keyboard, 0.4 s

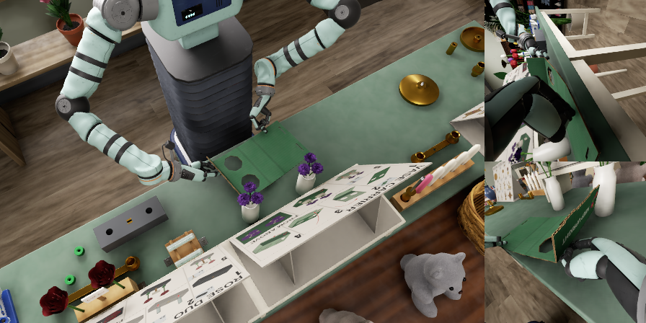R -130 1086 571, 43 54 72, 77 20 -61, 0, tips 28 65 80, 24 93 102, 4 34 53. L 57 1089 697, 42 68 -61, 78 8 63, 0, tips 18 -37 68, 15 -39 104, 5 -37 63. Base. Camera 1962, -2 88 47, 100 2 0

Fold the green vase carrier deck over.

R> index 1 0 -1
